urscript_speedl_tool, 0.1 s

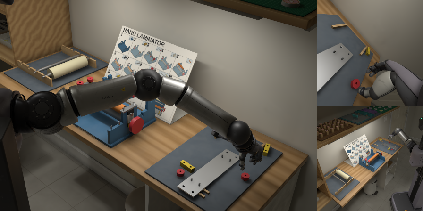R 311 843 979, 0 100 -1, 77 0 63, 38, tips 13 14 104, 20 65 105, 5 64 105, -8 33 56. Base. Camera 1779, 1 54 84, 100 -2 0

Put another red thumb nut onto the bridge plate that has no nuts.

speedl(in_tool([-0.001, -0.002, 0.090, 0.00, 0.00, 0.00]), a=5)
rq_move(135)
set_thumb([0.000, 0.000, 0.000])
set_index([0.000, 0.000, 0.000])
set_middle([0.000, 0.000, 0.000])
set_ring([0.000, 0.000, 0.000])
set_base([0.000, 0.000, 0.00])
